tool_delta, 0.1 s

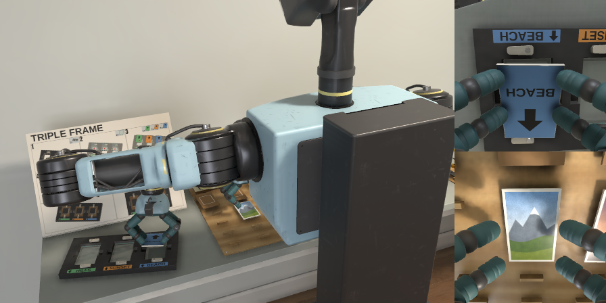R 19 693 1114, 0 100 -1, 94 1 33, 45, tips 19 -31 115, 19 30 115, -19 30 115, -19 -30 115. L -226 687 932, -5 96 -28, -100 -6 -4, 39, tips 19 28 113, 19 -27 113, -19 -27 113, -19 28 113. Base. Camera 726, -2 42 91, 100 5 0

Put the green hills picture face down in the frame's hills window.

R499500504500500500499t500500500i500499500m500500500r500500500 L500500500500500500485t500498499i500503499m500504499r500495498
